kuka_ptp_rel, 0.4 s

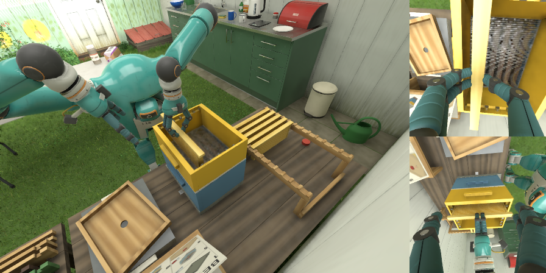R joints 135 77 -80 94 -48 91 54, 459 -161 1185, 0 37 -93, -100 2 0, 126, tips 0 -75 146, 12 74 146, -12 74 147. L joints 153 44 -113 93 -44 70 153, 458 4 1066, 2 -6 -100, 0 100 -6, 15, tips 0 16 144, 12 -16 146, -12 -17 146. Torso joints 427. Base. Camera 949 -186 1528, -61 37 -70, 58 81 -8

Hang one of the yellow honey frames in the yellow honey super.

L: PTP_REL {A1 -1.65, A2 -0.56, A3 -0.97, A4 1.93, A5 -1.69, A6 -3.26, A7 1.12}
L: GRIP(0.6)
